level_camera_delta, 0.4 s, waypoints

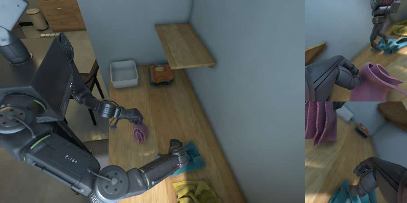R 114 792 297, 0 100 0, 15 0 99, 34, tips 13 16 104, 18 63 105, 3 63 105, -10 63 102, -23 64 92. L -65 718 421, 26 96 5, -94 27 -20, 2, tips 14 -30 105, 19 -46 107, 5 -44 106, -11 -38 102, -23 -40 92. Base. Camera 864, 1 78 62, 100 -2 0

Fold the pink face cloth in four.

R500500500500500500499t500501500i500499500m500500499r500500500l500500500 L504484554501500499498t504465480i497523489m500511494r501500500 B500500500
